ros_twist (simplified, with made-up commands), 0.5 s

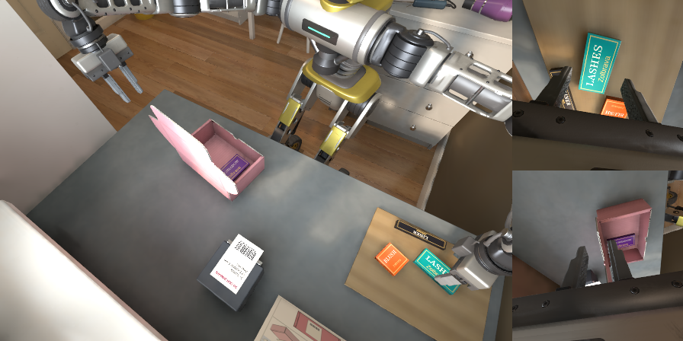R 586 -221 1021, -5 28 -96, -100 -6 4, 29. L 338 595 830, 0 0 -100, 100 -10 0, 70. Base. Camera 695 360 1459, -32 -38 -87, -70 71 -5

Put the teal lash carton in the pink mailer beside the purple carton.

right_twist: {linear: {x: 0.000, y: 0.000, z: 0.000}, angular: {x: 0.00, y: 0.00, z: 0.00}}
right_gripper: {position: 0.029}
left_twist: {linear: {x: -0.002, y: -0.004, z: -0.065}, angular: {x: 0.00, y: 0.00, z: 0.00}}
left_gripper: {position: 0.070}
cmd_vel: {linear: {x: 0.000, y: 0.000}, angular: {z: 0.000}}
